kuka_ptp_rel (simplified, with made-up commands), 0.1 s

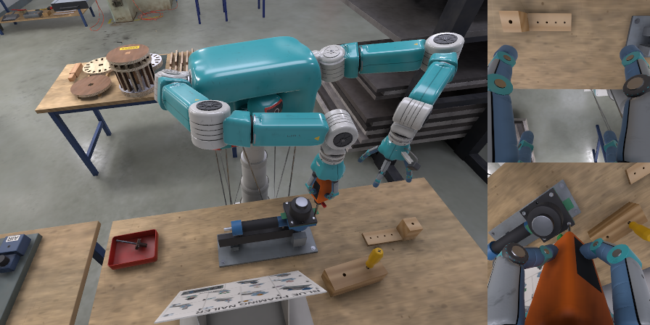R joints 105 9 -80 67 104 -87 70, 425 92 360, 0 0 -100, 99 14 0, 35, tips 0 -24 122, 24 0 122, 0 25 122, -24 0 122. L joints 81 83 -78 121 -82 81 5, 383 327 322, 0 0 -100, 63 -77 0, 126, tips 0 73 123, 73 0 123, 0 -73 123, -73 0 123. Torso joints 583. Base. Camera 822 -202 962, -67 13 -73, 23 97 -5

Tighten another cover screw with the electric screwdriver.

R: PTP_REL {A1 -0.30, A2 0.12, A3 -0.15, A4 0.24, A5 -0.20, A6 0.22, A7 0.01}
R: GRIP(19.9)
